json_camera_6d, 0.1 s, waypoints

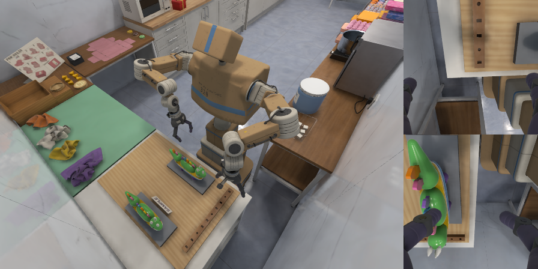R -95 3 1117, 27 71 65, 66 -63 41, 69, tips 0 -43 146, 0 43 147. L 132 238 911, 6 61 79, -76 -48 44, 126, tips 0 75 146, 0 -74 147. Base. Camera 1915, -7 -61 -79
{"right": {"position": [-0.095, 0.003, 1.117], "rotation": [-0.697, -0.325, 0.639, 0.665, -0.626, 0.408], "gripper": 0.069, "thumb": [0.000, -0.043, 0.146], "index": [0.000, 0.043, 0.147]}, "left": {"position": [0.132, 0.238, 0.911], "rotation": [-0.648, 0.627, -0.432, -0.759, -0.484, 0.436], "gripper": 0.126, "thumb": [0.000, 0.075, 0.146], "index": [0.000, -0.074, 0.147]}, "base": [0.000, 0.000, 0.000]}

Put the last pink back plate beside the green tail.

{"right": {"position": [-0.084, -0.010, 1.119], "rotation": [-0.698, -0.325, 0.638, 0.661, -0.636, 0.399], "gripper": 0.070, "thumb": [0.000, -0.044, 0.146], "index": [0.000, 0.043, 0.146]}, "left": {"position": [0.131, 0.239, 0.912], "rotation": [-0.648, 0.627, -0.433, -0.759, -0.483, 0.437], "gripper": 0.126, "thumb": [0.000, 0.075, 0.146], "index": [0.000, -0.074, 0.147]}, "base": [0.001, 0.000, 0.000]}
